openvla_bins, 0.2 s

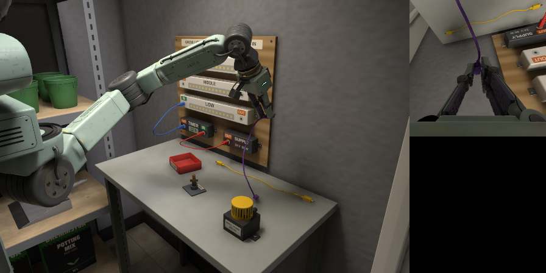R 188 -76 860, 42 67 61, -51 -37 77, 13. Base. Camera 1323, -2 -94 -35

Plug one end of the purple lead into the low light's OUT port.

100 132 153 122 115 125 0 128 128 128
